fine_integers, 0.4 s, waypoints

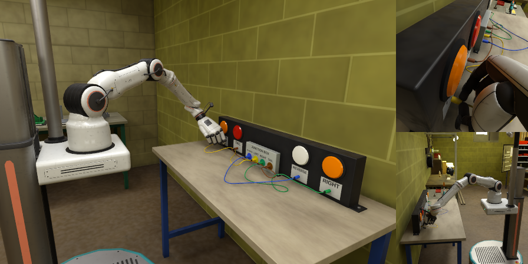R 790 239 21, 44 5 -90, 1 -100 -5, 0, tips 20 55 154, 27 77 157, 9 64 90, -15 60 80, -31 59 73. Base. Camera 22 -972 452, 44 87 -24, 89 -45 1
79030,23884,2072,-30090,65,-6977,0,1954,5477,15421,2686,7744,15654,925,6363,8976,-1455,6023,8031,-3118,5921,7281,0,0,0

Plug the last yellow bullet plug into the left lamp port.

79088,23884,2002,-30121,30,-6908,358,2513,4818,15466,2453,8584,15661,930,6178,9980,-1440,5711,9365,-3018,5621,8281,6,2,0
